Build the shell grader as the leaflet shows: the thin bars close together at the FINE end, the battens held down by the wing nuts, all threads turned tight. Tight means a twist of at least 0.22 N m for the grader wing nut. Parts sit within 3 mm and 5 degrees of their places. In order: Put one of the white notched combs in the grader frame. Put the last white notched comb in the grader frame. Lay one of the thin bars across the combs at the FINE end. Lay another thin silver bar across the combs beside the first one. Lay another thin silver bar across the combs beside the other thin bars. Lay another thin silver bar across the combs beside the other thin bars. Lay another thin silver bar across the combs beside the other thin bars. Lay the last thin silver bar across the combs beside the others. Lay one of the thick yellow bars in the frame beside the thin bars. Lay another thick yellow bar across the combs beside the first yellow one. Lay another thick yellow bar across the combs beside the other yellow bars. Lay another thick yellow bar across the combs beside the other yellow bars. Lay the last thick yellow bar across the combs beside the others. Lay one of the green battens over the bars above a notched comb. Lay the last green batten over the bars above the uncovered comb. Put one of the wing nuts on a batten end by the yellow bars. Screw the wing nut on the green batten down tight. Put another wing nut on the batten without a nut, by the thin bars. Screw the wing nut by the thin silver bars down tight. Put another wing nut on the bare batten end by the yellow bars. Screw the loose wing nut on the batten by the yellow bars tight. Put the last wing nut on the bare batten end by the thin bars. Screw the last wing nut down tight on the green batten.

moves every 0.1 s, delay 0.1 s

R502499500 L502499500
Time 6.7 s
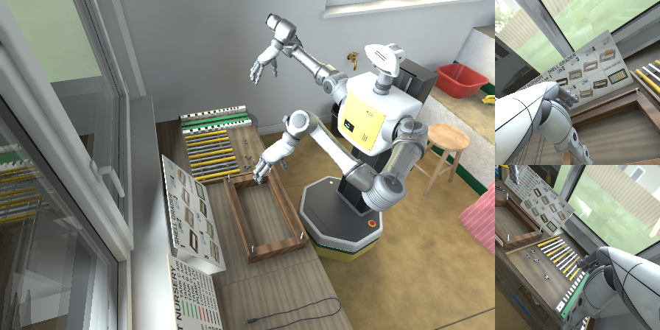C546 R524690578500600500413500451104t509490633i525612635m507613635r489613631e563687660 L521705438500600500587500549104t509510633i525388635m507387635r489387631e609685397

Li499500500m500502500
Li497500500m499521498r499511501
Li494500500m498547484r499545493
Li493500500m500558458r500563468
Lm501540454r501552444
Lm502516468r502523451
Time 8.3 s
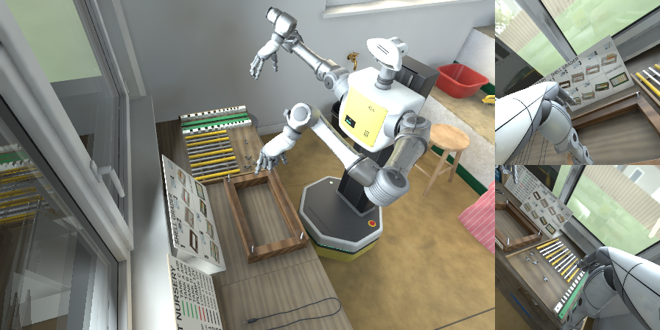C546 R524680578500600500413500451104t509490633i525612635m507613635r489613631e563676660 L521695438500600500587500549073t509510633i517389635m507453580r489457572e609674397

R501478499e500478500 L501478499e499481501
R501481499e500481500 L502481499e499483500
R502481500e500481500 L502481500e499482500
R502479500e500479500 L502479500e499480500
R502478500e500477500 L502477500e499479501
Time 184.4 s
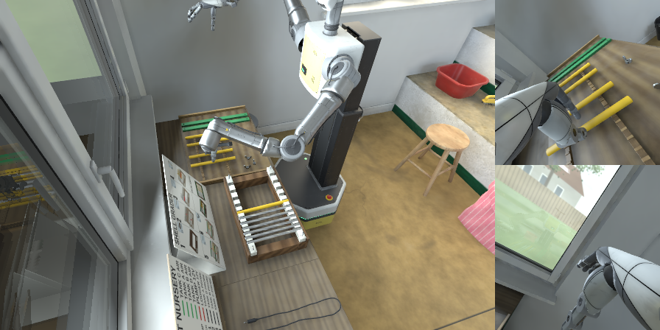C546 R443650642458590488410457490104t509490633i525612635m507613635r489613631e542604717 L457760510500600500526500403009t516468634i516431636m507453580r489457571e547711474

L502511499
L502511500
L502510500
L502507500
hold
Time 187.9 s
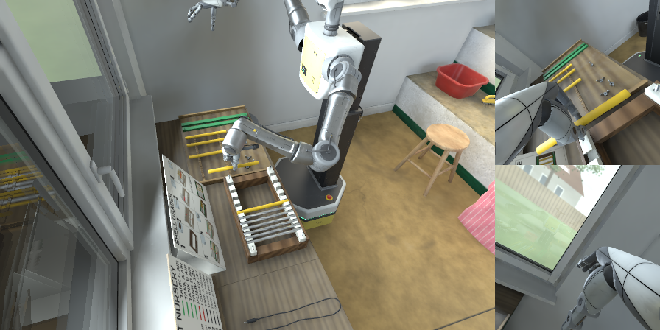C546 R443650641458590488410457490104t509490633i525612635m507613635r489613631e542604717 L489738471504599485527484405004t516464634i517437636m507451568r489453560e576696448

L537496459495499498500t501489497
L537496459494500498500t500490497
L536497460494500497500t500490497
L533501463495500497500t500490497
L529506467495499498500t500489497
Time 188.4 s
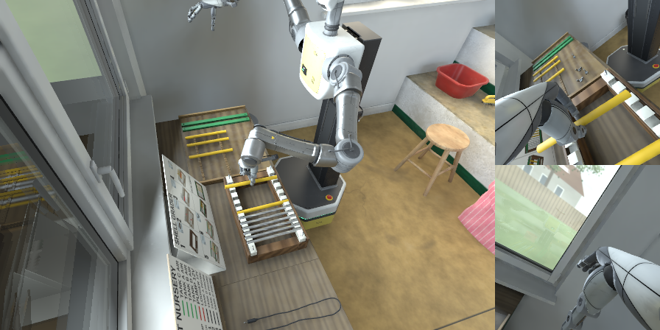C546 R443650641458590488410457490104t509490633i525612635m507613635r489613631e542604717 L507737449507597475527474407003t516464634i518437636m507451568r489453560e593688442

L522514476t500489497
L515520485498500499500t500490497
L508520493t500489497
L504516497t500489497
L502508499t500489497
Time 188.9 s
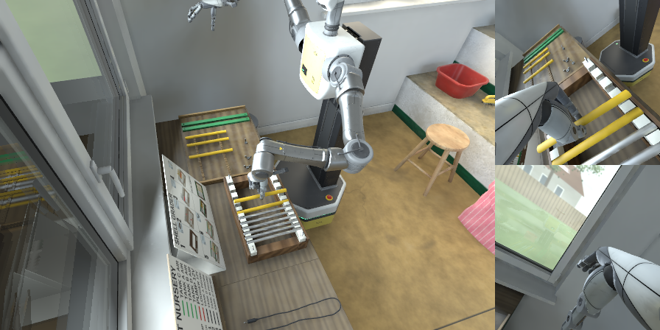C546 R443650641458590488410457490104t509490633i525612635m507613635r489613631e542604717 L513747440508596472527471408003t516464634i517437636m507451568r489453560e598690442

Lt500489497
Lt500490497
Lt500490497
Lt501489497
Lt501489497
L500499502t501489497
Lt501490497
Lt501490497
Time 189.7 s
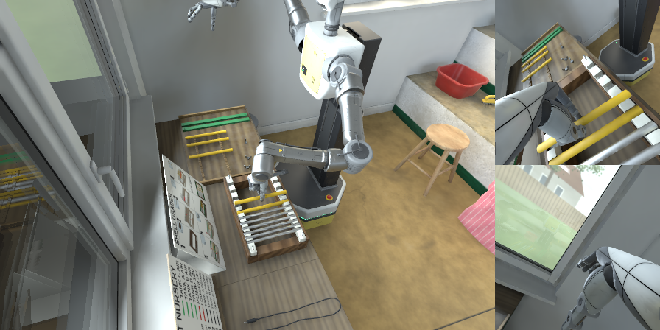C546 R443650641458590488410457490104t509490633i525612635m507613635r489613631e542604717 L513747440508596472527471408003t516464634i517437636m507451568r489453560e598690442

Lt501490497
Lt501489497
Lt501489497
L501500501500499500500t501489497
L502502502500497499500t501490496
L502504502500497499500t501490496
L501505501500499499500
L501505500500500499500
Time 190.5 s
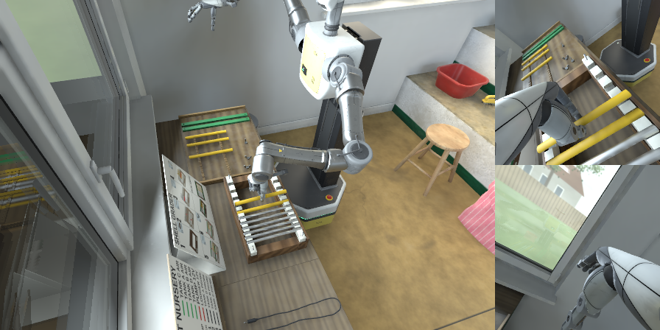C546 R443650641458590488410457490104t509490633i525612635m507613635r489613631e542604717 L514749441510596473529471409003t516464633i517437636m507451568r489453560e598691442

L501505500
L500504501
L499502501
L499502500500500502500
L501505501499500503500
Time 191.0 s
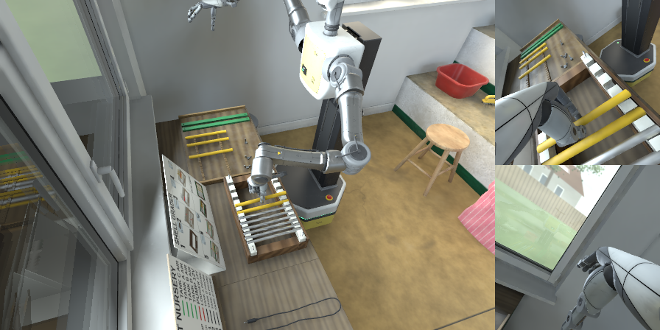C546 R443650641458590488410457490104t509490633i525612635m507613635r489613631e542604717 L513751441511596473529471409003t516464633i517437636m507451568r489453560e598692443

L502506501499500503500
L502503501
hold
hold
Lt501492498i501508497
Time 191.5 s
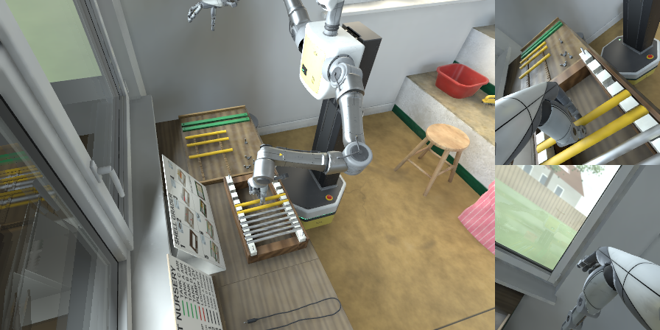C546 R443650641458590488410457490104t509490633i525612635m507613635r489613631e542604717 L514754441508596472530471409003t516464633i518437636m507451568r489453560e600693443

Lt500497499i500503499
Lt500501500i500499500
hold
Lt500501500i500499500
Lt500501500
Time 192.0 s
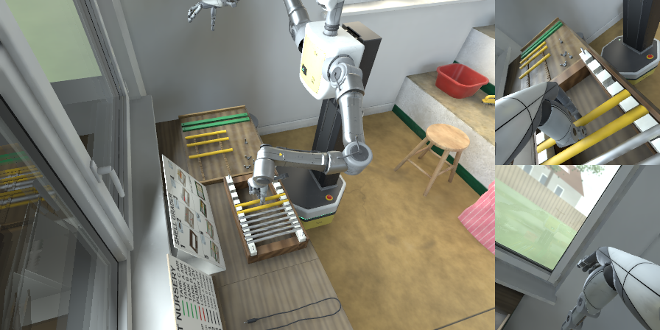C546 R443650641458590488410457490104t509490633i525612635m507613635r489613631e542604717 L514754441508596472530471409006t516465634i517435636m507451568r489453560e600693443

Lt500503500i500498500
Li500498500
Lt500501500m500500501
Li499497499m500499504r500502505
L500498501m500502507
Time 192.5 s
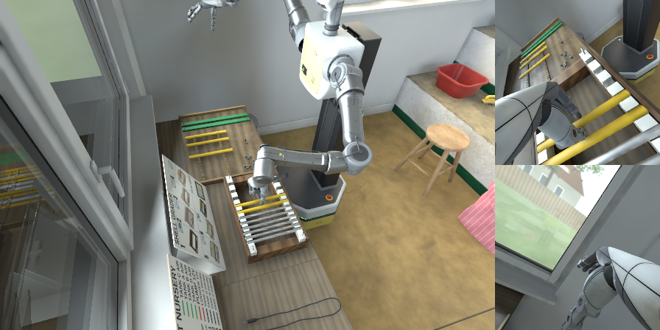C546 R443650641458590488410457490104t509490633i525612635m507613635r489613631e542604717 L514754441508596472530471409010t516468633i517433636m507451568r489453560e600693443

L500493502t500500501i499499500m500501504r500501506
L500486504m500501508r500502507
L500476504t500498500i500503499
L499469506t500499500i500501500r500501504
L493467512501500501500
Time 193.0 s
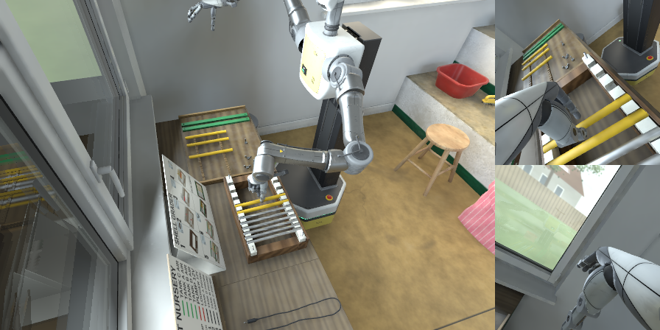C546 R443650641458590488410457490104t509490633i525612635m507613635r489613631e542604717 L513746442507596472530471409008t516467634i517432635m507453579r489457571e600689441

L486471520502500501500t500501500
L477483530504500501500
L470497540505501501500
L467504544505501501500
L467504544505501501500
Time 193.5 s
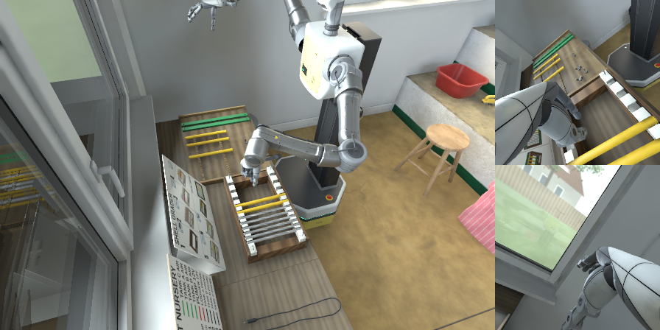C546 R443650641458590488410457490104t509490633i525612635m507613635r489613631e542604717 L502738457506597477530476407009t516467634i516431636m507453580r489456571e588692444

L467503544505501502500
L467504545505501502500
L467504545505501502500
L467504544506501502500
L467504543506501502500
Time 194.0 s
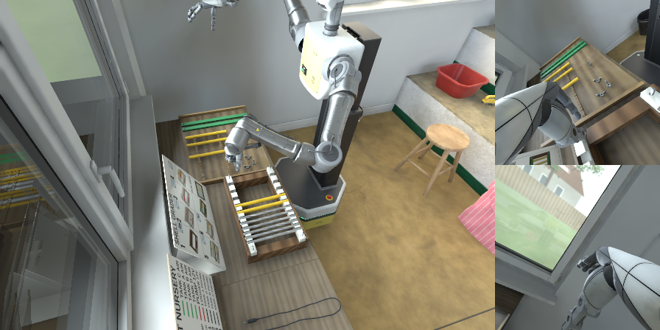C546 R443650641458590488410457490104t509490633i525612635m507613635r489613631e542604717 L484740482504599486528485405009t516467634i516431636m507453580r489456571e569700453

L467504543505501503500
L468504544505501503500
L468504543505501502500
L469507542504501502500
L471511539504501502500
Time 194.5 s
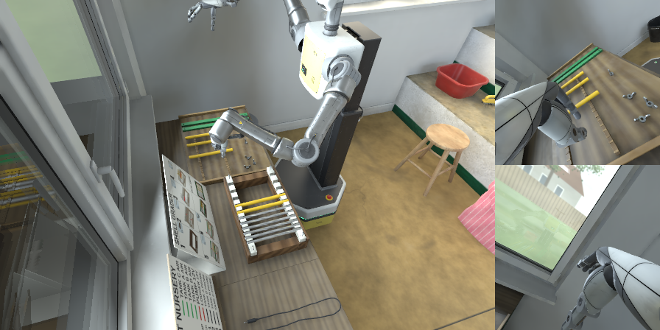C546 R443650641458590488410457490104t509490633i525612635m507613635r489613631e542604717 L467743506502600496527495404009t516467634i516431636m507453580r489456572e552706466

L476515532503501502500
L481518525502500502500
L485521520
L487522517
L491520513
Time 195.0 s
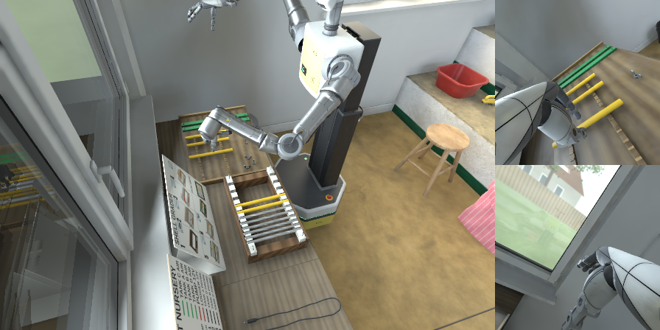C546 R443650642458590488410457490104t509490633i525612635m507613635r489613631e542604717 L455753522501600500526499403009t516467634i516431636m507453580r489456572e542710478

L495515508
L499507503500500501500
L501502500
hold
hold
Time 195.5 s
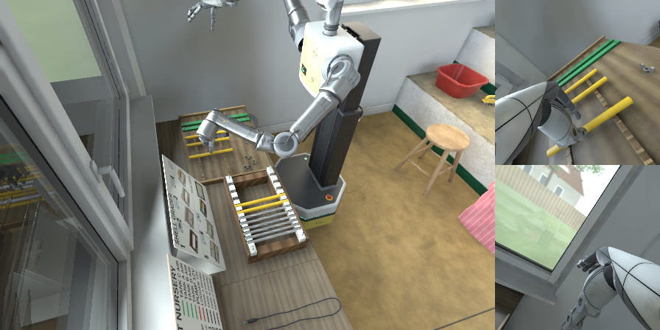C546 R443650642458590488410457490104t509490633i525612635m507613635r489613631e542604717 L453758525500600500526500403009t516467634i516431636m507453580r489456572e541712481

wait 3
L502499499
hold
hold
L501499499
hold
L501501499
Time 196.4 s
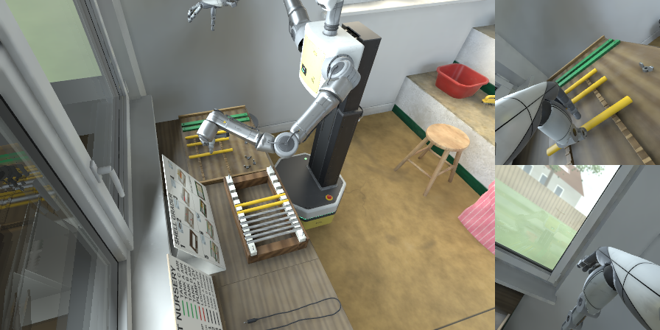C546 R443650642458590488410457490104t509490633i525612635m507613635r489613631e542604717 L453758525500600500526500403009t516467634i516431636m507453580r489456572e541712480

L502506499
L502510500
L502512500
L501511499
L501510499
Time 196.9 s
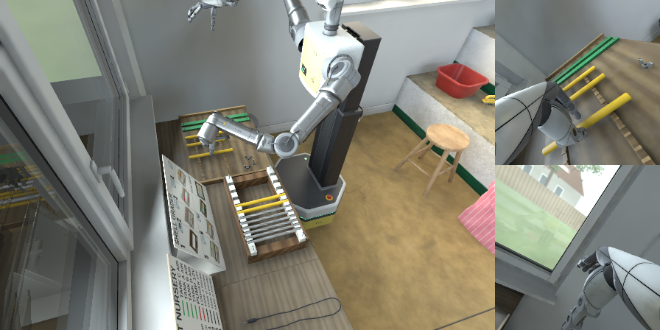C546 R443650642458590488410457490104t509490633i525612635m507613635r489613631e542604717 L453763525500600500526500403009t516467634i516431636m507453580r489456572e542713482

L501507499
hold
hold
Lt500499500i500503499
Lt501496500i501507499
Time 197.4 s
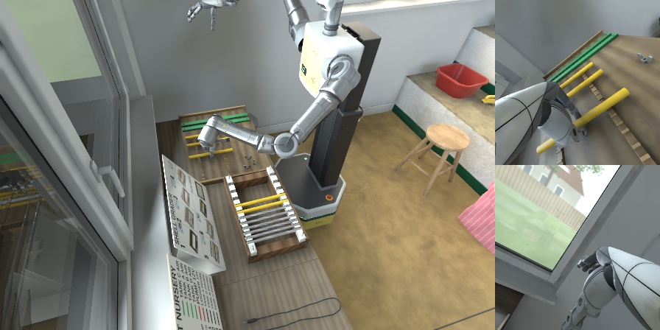C546 R443650642458590488410457490104t509490633i525612635m507613635r489613631e542604717 L453766524500600500526500403009t516467634i517432636m507453580r489456572e542714482

Li501506500
Lt501496500i500499500
Lt500501500i500501500
Lt500496499i500506498r500500499
Lt501492498i502511497m500500497r500500497
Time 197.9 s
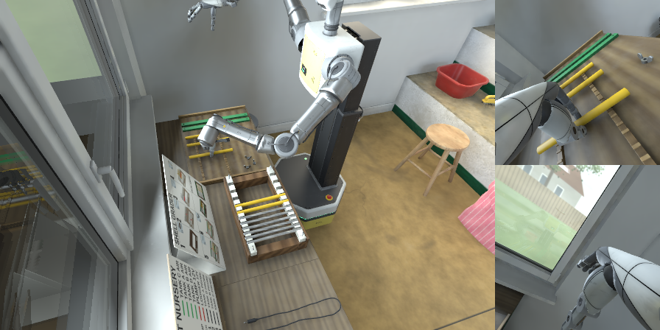C546 R443650642458590488410457490104t509490633i525612635m507613635r489613631e542604717 L453766524500600500526500403005t516465634i517435636m507453580r489456571e542714482

Lt501489497i502512496
Lt501490497m500500496r500500497
Lt501490497i502512496m500500497r500500497
Lt501490497m500500497r500500497
Lt501490497m500500497r500500497
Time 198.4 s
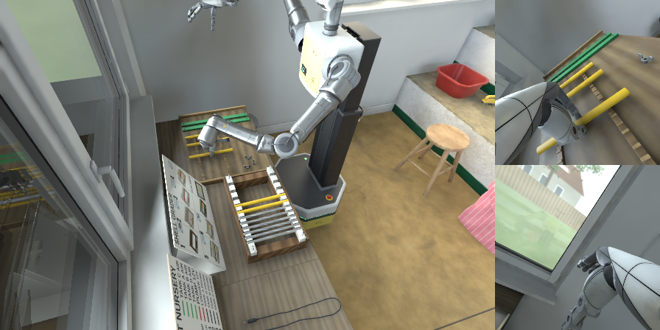C546 R443650642458590488410457490104t509490633i525612635m507613635r489613631e542604717 L453766524500600500526500403003t516463634i517436635m507452575r489456566e542714482

Lt501490497m500500497r500499497
L502498500
L502493500t500490497m500500497r500499497
L502487499
L502479497t501490497m500500497r500499498
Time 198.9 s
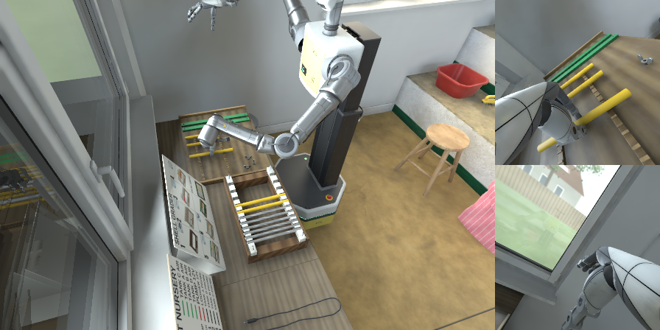C546 R443650642458590488410457490104t509490633i525612635m507613635r489613631e542604717 L454763524500600500526500403003t516463634i518436635m507452570r489455562e542713481

L504472495
L508463491
L512457486t501490497m500499499r500499499
L519460478
L526469469499500499500
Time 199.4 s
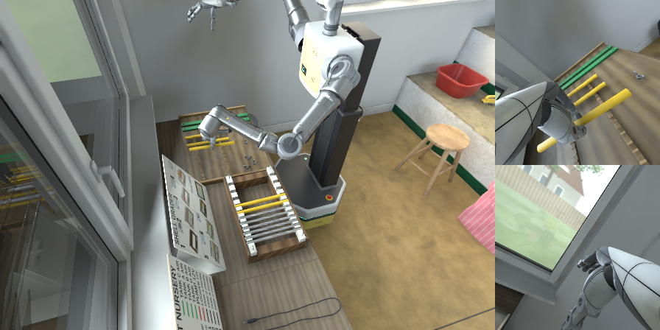C546 R443650642458590488410457490104t509490633i525612635m507613635r489613631e542604717 L458745518499600499526499403003t516463634i518436635m507451568r489454560e546707472

L531482463497500498500
L533491460497500498500
L534496459497499498500
L535496458497499498500
L535496458496500498500
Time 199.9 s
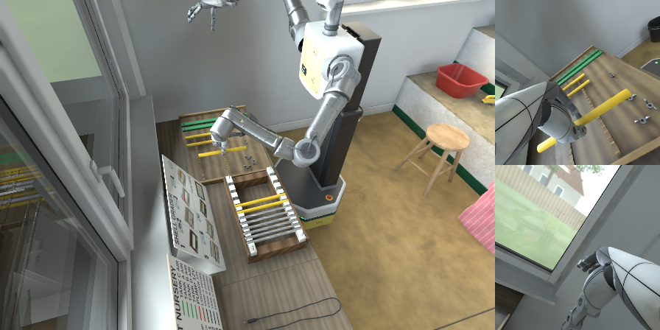C546 R443650641458590488410457490104t509490633i525612635m507613635r489613631e542604717 L474739497501600493527493404003t516463634i518436635m507451568r489453560e561703458

L535497459496500498500
L534497459497500498500
L534497458497500498500
L534497459496499498500
L535497460496499498500
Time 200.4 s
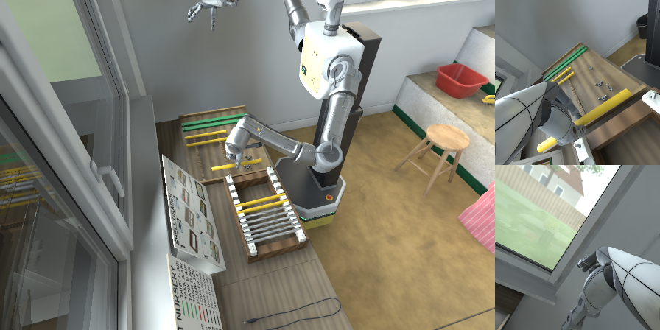C546 R443650641458590488410457490104t509490633i525612635m507613635r489613631e542604717 L491738474503599487527487405003t516463634i518436635m507451568r489453560e579698448

L534496459496500498500
L533497460497500498500
L530501464497499498500
L526507469
L519516478498500499500
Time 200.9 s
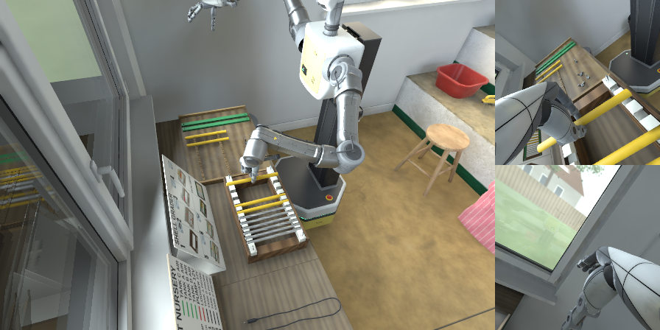C546 R443650641458590488410457490104t509490633i525612635m507613635r489613631e542604717 L506738455505598482528481406003t516463634i518436635m507451568r489453560e592692443

L513521486
L507519493
L504514497
L502507500
L501502501499500500500
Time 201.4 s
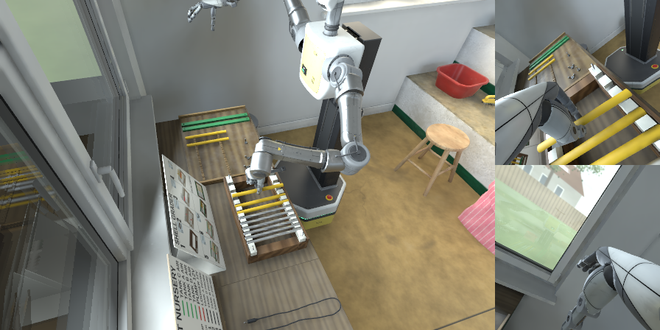C546 R443650641458590488410457490104t509490633i525612635m507613635r489613631e542604717 L511747449506598481528480406003t516463634i518436635m507451568r489453560e597694443

L501499501
hold
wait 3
L500498502
hold
hold
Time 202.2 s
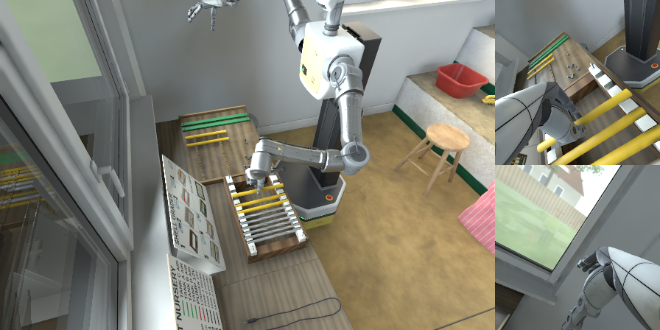C546 R443650641458590488410457490104t509490633i525612635m507613635r489613631e542604717 L510747449506598480528479406003t516463634i518436635m507451568r489453560e597694443

hold
L502502501500498499500
L503505501501496499500
L502506501501497499500
L501506500500499499500t503489497i501511497
L501505500
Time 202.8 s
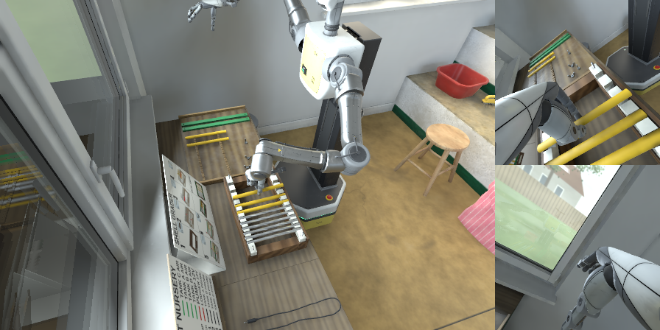C546 R443650641458590488410457490104t509490633i525612635m507613635r489613631e542604717 L511749449508598481531480407003t516463634i518436635m507451568r489453560e597695443

L501504501
L500503501
L499502500500500501500
L500504500499500502500
L502506501499500503500
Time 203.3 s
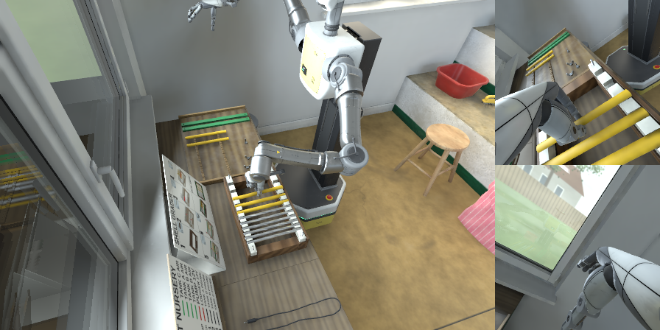C546 R443650641458590488410457490104t509490633i525612635m507613635r489613631e542604717 L510752449508598481531480407003t516463634i517436636m507451568r489453560e597696444

L502504501499500503500
hold
hold
Lt502492498i501509497
Lt501497499i501503499
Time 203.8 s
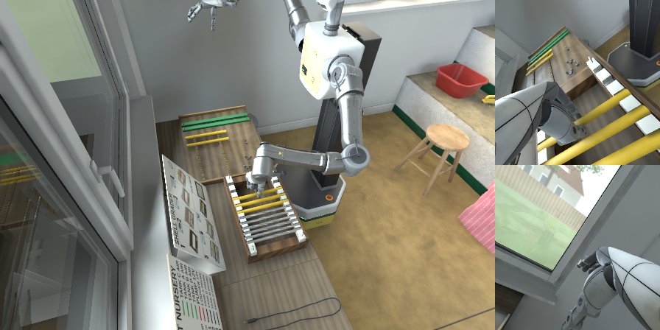C546 R443650641458590488410457490104t509490633i525612635m507613635r489613631e542604717 L511754449505598480531479407003t516463634i517436636m507451568r489453560e599697444

Lt500501500i500499500
hold
Lt500501500i500499500
Li500499500
Lt499503500i499497500
hold
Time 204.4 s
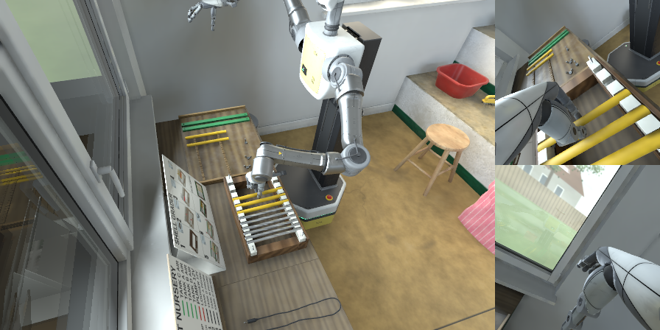C546 R443650641458590488410457490104t509490633i525612635m507613635r489613631e542604717 L511754449505598480531479407007t516466634i517433636m507451568r489453560e599697444

Li500497500m500500502r500501503
Li500499500m500499504r500502506
Lm500501505r500503507
L500493502m499502508r500502507
L500485503i500501499r500501505
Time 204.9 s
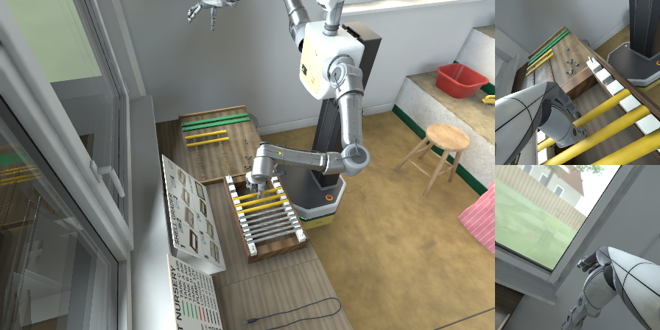C546 R443650641458590488410457490104t509490633i525612635m507613635r489613631e542604717 L511754449505598480531479407010t516468634i517431636m507452572r489456567e599697444

L500475503m499499504
L499469505t500499500m500500502
L493466512501500500500m500500502r500500501
L487470521502501500500
L478484533502501500500m500500502
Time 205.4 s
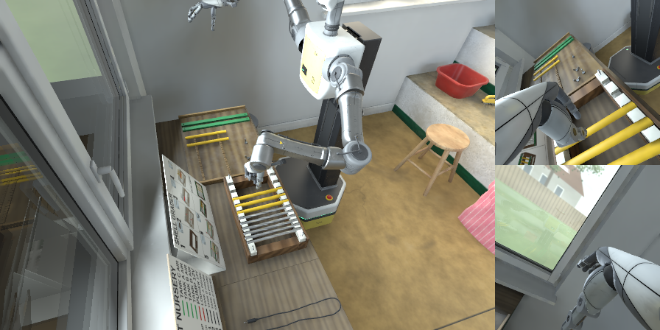C546 R443650641458590488410457490104t509490633i525612635m507613635r489613631e542604717 L508738454504598481531480407009t516467634i517431635m507453579r489457571e596691442

L471497542503501500500
L468502546504501501500
L469503546504501501500
L470504547503501501500
L469503546503501502500
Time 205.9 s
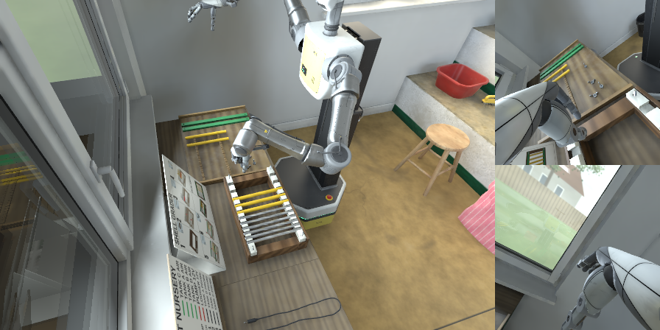C546 R443650641458590488410457490104t509490633i525612635m507613635r489613631e542604717 L492739479504599486529486405008t516467634i517431635m507453580r489457571e579699449

L469503546503501502500
L469503546504501502500
L468504547504501502500
L469504546503500502500
L469503546503501502500
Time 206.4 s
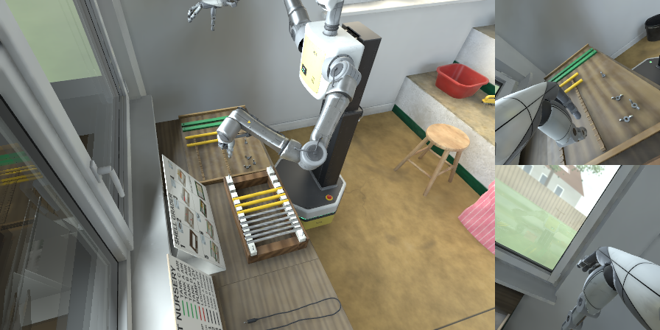C546 R443650641458590488410457490104t509490633i525612635m507613635r489613631e542604717 L475741504502600492528492404008t516467634i517431635m507453580r489457571e560705460

L469503546503501502500
L469503546503501502500
L470504545503501502500
L470507543503501502500
L472510540503500501500
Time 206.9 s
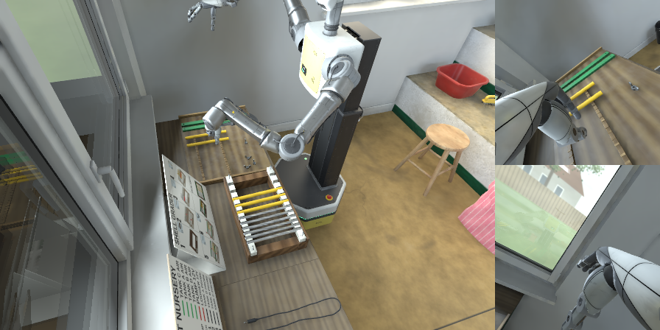C546 R443650642458590488410457490104t509490633i525612635m507613635r489613631e542604717 L459744529501600497526497403008t516467634i517431635m507453580r489457571e542708477

L477514534503500501500
L482518527
L486522521
L489523517500500502500
L492519512
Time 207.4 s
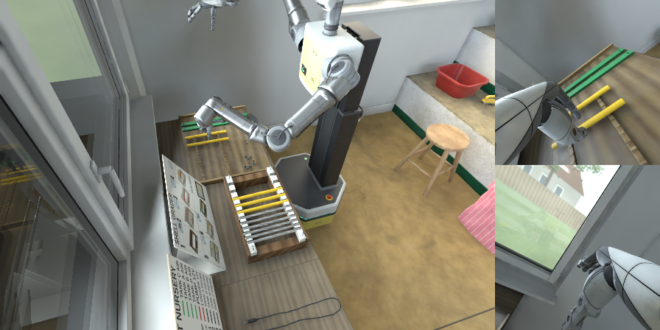C546 R443650642458590488410457490104t509490633i525612635m507613635r489613631e542604717 L449754545501600500525500403008t516467634i517431635m507453580r489457571e534711490

L495514508
L498508503
hold
hold
hold
